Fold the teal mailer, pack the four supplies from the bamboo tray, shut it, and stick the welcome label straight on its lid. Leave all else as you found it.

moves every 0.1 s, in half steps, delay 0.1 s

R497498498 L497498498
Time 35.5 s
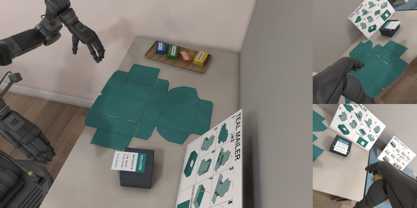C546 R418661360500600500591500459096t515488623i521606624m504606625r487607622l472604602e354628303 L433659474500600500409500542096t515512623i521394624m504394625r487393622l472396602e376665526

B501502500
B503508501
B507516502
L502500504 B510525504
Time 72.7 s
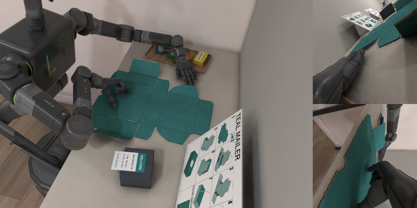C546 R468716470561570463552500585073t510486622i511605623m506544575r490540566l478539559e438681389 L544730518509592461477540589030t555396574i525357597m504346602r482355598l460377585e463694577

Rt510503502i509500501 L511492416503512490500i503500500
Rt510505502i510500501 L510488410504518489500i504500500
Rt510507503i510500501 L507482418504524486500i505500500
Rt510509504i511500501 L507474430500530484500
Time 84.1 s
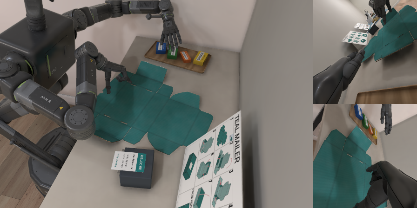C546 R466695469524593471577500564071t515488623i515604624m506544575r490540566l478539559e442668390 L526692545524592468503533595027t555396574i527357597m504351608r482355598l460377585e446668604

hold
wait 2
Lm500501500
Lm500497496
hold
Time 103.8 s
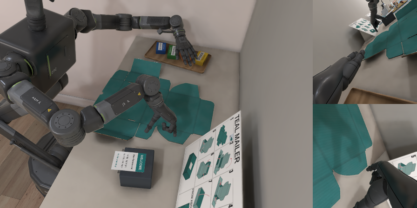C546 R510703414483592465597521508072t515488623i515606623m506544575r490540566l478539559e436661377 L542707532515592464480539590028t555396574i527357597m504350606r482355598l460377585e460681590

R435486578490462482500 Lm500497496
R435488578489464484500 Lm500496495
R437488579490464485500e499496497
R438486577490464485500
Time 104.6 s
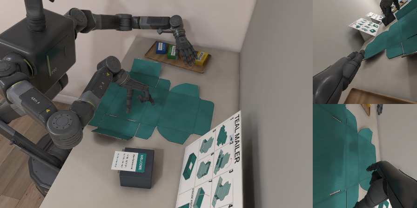C546 R488698444524585454585505553072t515488623i515606623m506544575r490540566l478539559e435661377 L542707532515592464480539590028t555396574i527357597m504350607r482355598l460377585e460682590

R439514575489462484500e520506528
R441530572489464484500e521514531 L499504497
R443540568490464485500e520522533 L501512494
R443546568490462485500 L504530489500502500500
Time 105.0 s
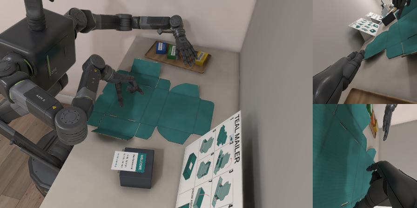C546 R478703459545578456569501572072t515488623i515606623m506544575r490540566l478539559e439663383 L543708532515592464480539590028t555396574i527357597m504350606r482355598l460377585e460682589

R448544564490464485500 L508542484
R456542550494472487500 L510552480
R468540534496480491500 L510554480501502498500
R484536516 L509550477501504498500
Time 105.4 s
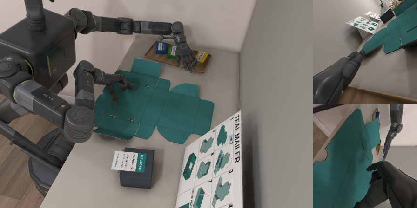C546 R470711470560571463553499585072t515488623i515606623m506544575r490540566l478539559e442670389 L545718528514592463481539590028t555396574i527357597m504350606r482355598l460377585e462687585

R494534506 L509544477501504498500m500501500
R498532499e498514503 L507538476501504498500m500497496
R498530499 L508534475501504498500m500496495
R499526497 L509528470499506497500
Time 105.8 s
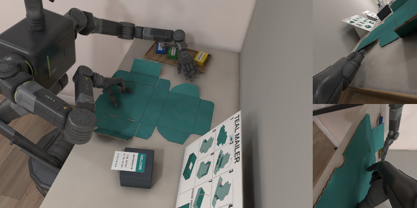C546 R469716471561570464552499585073t510487622i512606623m506544575r490540566l478539559e442673390 L546726524514592463484539591028t555396574i527357597m504351607r482355598l460377585e464690579

R500526496t507501501i504500501 L509520466
Rt510502502i506500501 L508512460498504499500
Rt512502502i507500501 L509504458498504499500
R502522492t514503502i508500501 L510500457497504498500m500501500
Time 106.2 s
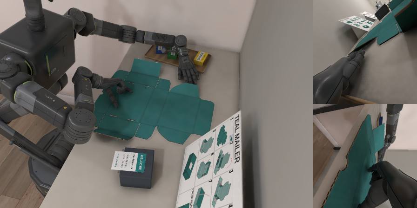C546 R469717471562570464552497585073t506486621i510605623m506544575r490540566l478539559e442674391 L548729517514591462488540591028t555396574i527357597m504350606r482355598l460377585e467692573

Rt516503502i509501501 L509498454497504498500m500497496
Rt518504502i510501501 L508496456494506499500
Rt520504503i511500501 L506492455491508499500e516498473
Rt521505503i512500501 L506490455489508498500
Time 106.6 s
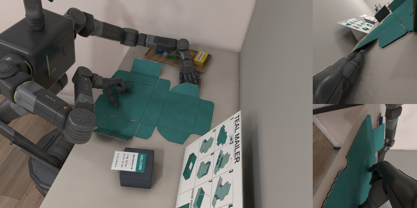C546 R469717471562569464552498585074t507486621i511605623m506544575r490540566l478539559e442674391 L549729508513590457492544590028t555396574i526357598m504350606r482355598l460377585e470693568

Rt522505503i512501501 L503490455490508497500
Rt523506503i513501501 L503486455491508495500i501498498
Rt523507503i513502501 L502484457491510495500
Rt523507503i514501501 L504482458491512492500
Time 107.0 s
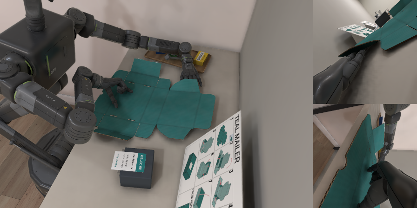C546 R469716471562569464552498585074t510486622i513605624m506544575r490540566l478539559e442673391 L550727500513586451498549587028t555396574i526358598m504350606r482355598l460377585e473694562

Rt523507503 L505480461492514490500i501498497
Rt525508502i514501500 L502480469495512490500
Rt525508502 L501484479496508491500
L500490488i501497496
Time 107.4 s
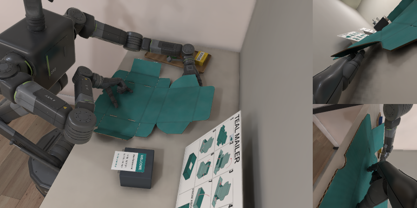C546 R469716471562569464552498585074t511486622i514606623m506544575r490540566l478539559e442673391 L551724494514583447508553585027t555396574i526358598m504350606r482355598l460377585e475693557

Rt526509502i513500501
Rt527510502i514499501
Rt527510502 Lm500501500
Rt528510501i513497501 Lm500497496
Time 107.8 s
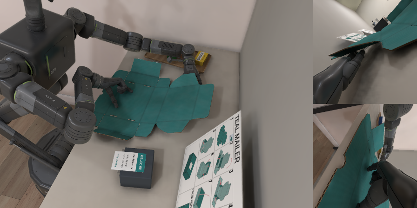C546 R470716471563569464552498585074t512486622i515606623m506544575r490540566l478539559e442673390 L551723493515583446508553584028t555396574i527357597m504350607r482355598l460377585e475693557

Rt528511502i513496502 Lm500496495
Ri513494503 Li501498498
Rt527512502i512492503
Ri512490503
